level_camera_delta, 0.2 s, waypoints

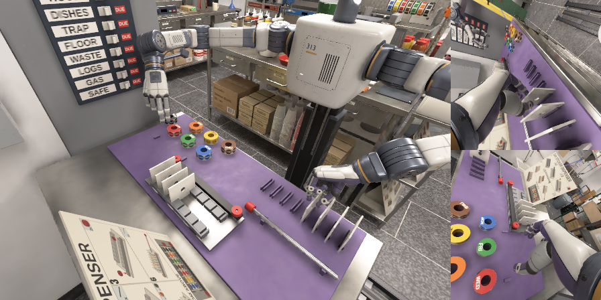R -194 404 666, 0 100 0, 21 0 -98, 72, tips 15 3 124, 23 90 125, 7 90 126, -10 40 66, -21 39 60. L 264 488 372, -30 91 -29, 70 0 -71, 5, tips 15 -32 125, 16 -61 125, 6 -44 74, -10 -40 66, -22 -39 59. Base. Camera 568, 2 65 76, 100 -4 0

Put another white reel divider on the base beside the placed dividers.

R500500500500500500499t500500500i500500500m500500500r500500499l500500500 L500503500500500500500i500500500m500500500r500499500l501500500 B500500500
